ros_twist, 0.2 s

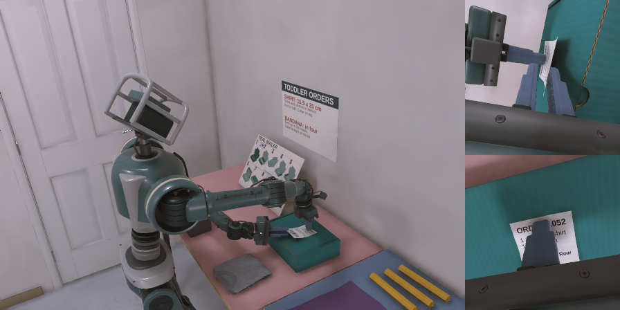R 616 -112 93, 19 0 -98, -1 -100 0, 0. L 506 -101 110, 93 -31 -17, -17 0 -98, 14. Base. Camera -196 -1232 1055, 37 84 -41, 90 -43 -8

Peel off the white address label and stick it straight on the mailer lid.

right_twist: {linear: {x: 0.000, y: 0.000, z: -0.003}, angular: {x: 0.00, y: 0.00, z: 0.00}}
right_gripper: {position: 0.000}
left_twist: {linear: {x: -0.045, y: 0.013, z: 0.008}, angular: {x: 0.00, y: 0.00, z: 0.00}}
left_gripper: {position: 0.014}
cmd_vel: {linear: {x: 0.000, y: 0.000}, angular: {z: 0.00}}
